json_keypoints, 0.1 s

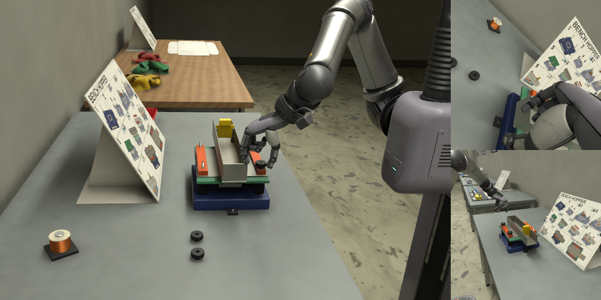R 448 59 154, 0 0 -100, 91 -41 1, 23, tips 13 15 104, 12 64 105, 5 37 62, -8 33 55. Base. Camera 614 885 522, -11 -92 -38, -99 10 4
{"arm": {"points": [447.1, 59.6, 274.3, 428.0, 68.1, 154.2, 467.3, 50.5, 154.5], "thumb": [12.7, 14.6, 104.4], "index": [12.4, 64.0, 105.2], "middle": [5.4, 36.5, 62.3], "ring": [-8.1, 33.5, 55.3]}, "base": [0.0, 0.0, 0.000]}

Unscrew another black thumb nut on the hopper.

{"arm": {"points": [453.0, 60.1, 271.5, 433.2, 68.6, 151.5, 472.6, 50.9, 151.6], "thumb": [12.6, 14.8, 104.4], "index": [12.4, 63.9, 105.2], "middle": [5.5, 36.5, 62.2], "ring": [-8.1, 33.5, 55.4]}, "base": [1.6, 0.3, 0.000]}
